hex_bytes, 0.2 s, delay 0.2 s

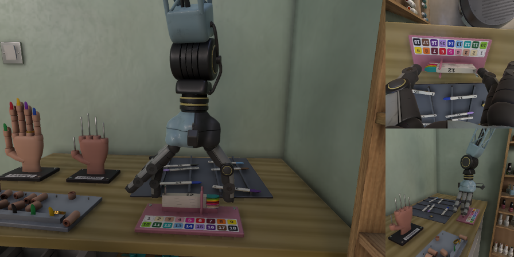R -1 226 477, -2 100 -1, -100 -2 7, 136, tips 0 -80 177, 30 126 156, 0 79 179, -30 125 156. Base. Camera 284, 0 18 98, 100 0 0

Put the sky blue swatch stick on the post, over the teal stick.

7B87EB7AE8008008002008008228088008008008007D4806800800800800800800
